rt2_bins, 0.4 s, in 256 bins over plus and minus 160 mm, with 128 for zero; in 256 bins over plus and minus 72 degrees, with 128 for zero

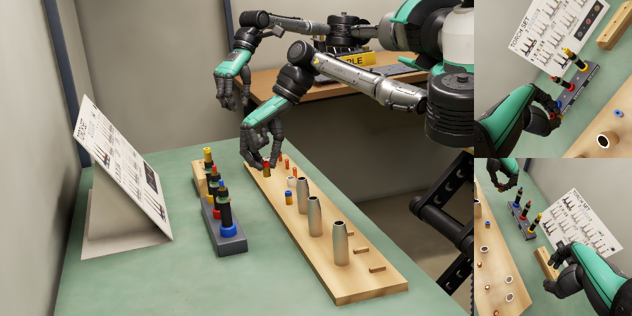R 531 -288 183, 0 0 -100, 85 52 0, 29, tips 15 25 124, 23 69 126, 6 69 125, -10 40 66, -21 39 59. L 551 57 137, 4 20 -98, -97 25 1, 6, tips 15 -34 124, 23 -52 125, 6 -58 126, -10 -43 56, -22 -42 51. Base. Camera 774 1106 519, -15 -93 -32, -97 20 -12

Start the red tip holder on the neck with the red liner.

0 128 128 128 128 128 128 178 128 128 128 128 128 128 128 128 128 128 128 128 128 128 128 155 113 144 128 128 157 255 128 127 127 128 128 128 128 128 128 128 128 128 128 128 128 128 128 128
